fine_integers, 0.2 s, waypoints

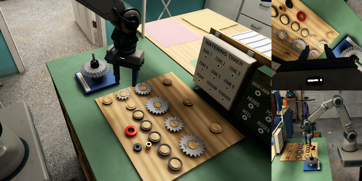R 495 35 995, 0 0 -100, -63 78 0, 52. Base. Camera 230 -464 1461, 39 63 -67, 86 -51 1
49467,3548,99517,10403,-29631,-67,5203,0,0,0

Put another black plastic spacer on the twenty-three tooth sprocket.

50344,-1511,96788,11433,-29263,0,5203,-1,2,-1
